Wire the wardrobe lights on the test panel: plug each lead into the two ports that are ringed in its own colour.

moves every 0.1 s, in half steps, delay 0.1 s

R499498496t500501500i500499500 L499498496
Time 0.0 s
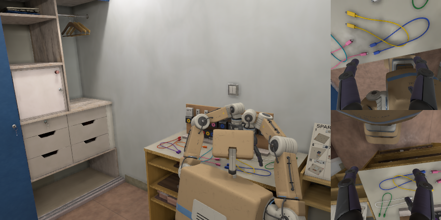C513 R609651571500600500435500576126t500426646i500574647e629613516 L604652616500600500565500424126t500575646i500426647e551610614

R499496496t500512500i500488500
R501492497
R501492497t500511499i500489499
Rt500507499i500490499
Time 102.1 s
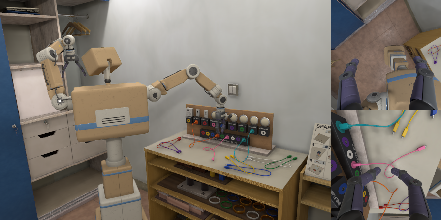C513 R593649683500600500442500419024t500480646i500520647e545543683 L343541701495599515595500532126t500575646i500426647e327507644

R469504448479410513500
R471512449481410516500
R471520449482410520500
R473526453485412521500
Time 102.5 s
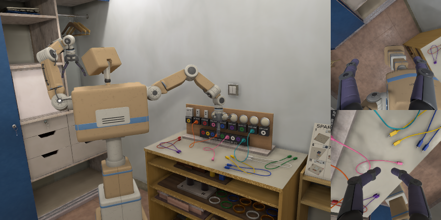C513 R586652672494598483505483402024t500480646i500520647e544547691 L343541701495599515595500532126t500575646i500426647e327507644

R473532453488410524500
R474536456491410527500
R473538455492408529500
R474542452495410530500
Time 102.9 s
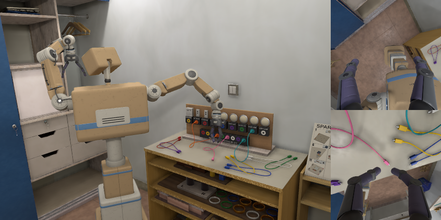C513 R581660662491595470568484428024t500480646i500520647e544555697 L343541701495599515595500532126t500575646i500426647e327507644

R473546453497414531500
R478548461500430526500
R484546472500452517500
R490534485501474508500
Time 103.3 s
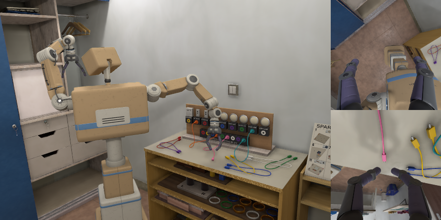C513 R577671654490593464596499471024t500480646i500520647e546564697 L343541701496599515595500532126t500575646i500426647e327507644

R495520493501488502500
R499510498
R500506500
hold
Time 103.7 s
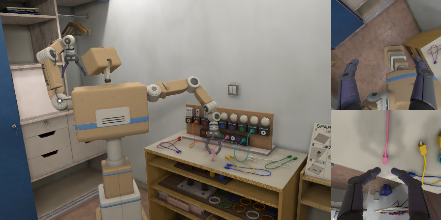C513 R576675653491593464597500476024t500480646i500520647e547566696 L343541701496599515595500532126t500575646i500426647e327507644

hold
R499496496500500500500
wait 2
R497498499
R497510499500502500500
R496530500500504500500
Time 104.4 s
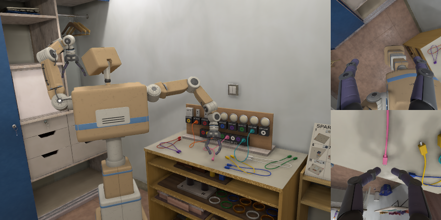C513 R576675653491593463597500476024t500480646i500520647e547567695 L343541701496599515595500532126t500575646i500426647e327507644

R495538498500506500500
R497532499
R497522499
R497514499
